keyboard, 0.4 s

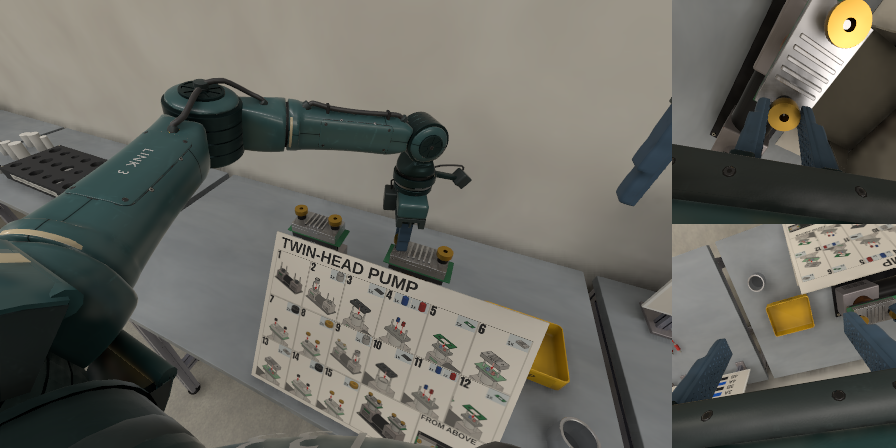R 294 128 170, 0 100 0, -88 0 48, 110. L 130 391 420, 0 100 0, -13 0 -99, 28. Base. Head 29 40. Camera 605, 0 64 76, 100 0 0

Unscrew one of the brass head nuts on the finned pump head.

L> e17 z10
